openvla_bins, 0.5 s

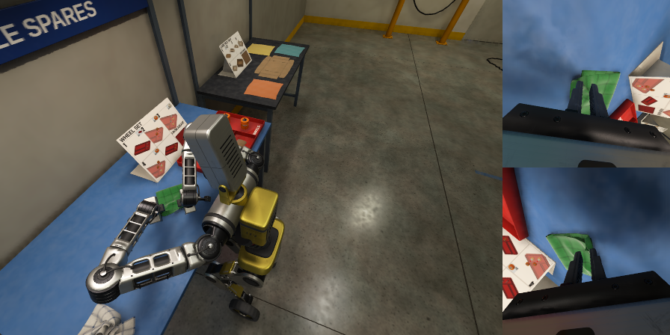R -316 172 1124, -32 23 92, 29 95 -14, 15. L -442 205 1093, -19 20 96, -29 -95 14, 14. Base. Camera 1005, 0 -68 -74

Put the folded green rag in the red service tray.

130 121 118 117 130 126 35 128 122 117 117 131 126 33 128 128 128
